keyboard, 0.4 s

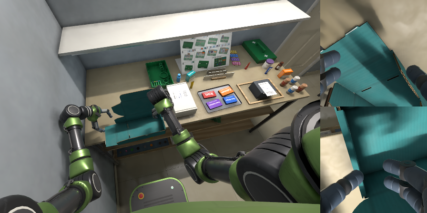R -3 790 422, -26 96 4, -95 -25 -17, 24, tips 0 -21 145, 12 20 147, -12 20 147. L -329 830 392, 29 96 -4, 40 -8 91, 80, tips 0 49 146, 12 -48 147, -12 -48 147. Base. Head -13 58. Camera 1706, 0 85 52, 100 0 0

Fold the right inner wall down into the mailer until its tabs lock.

R> d20 f19 w4 k1 q3 l4
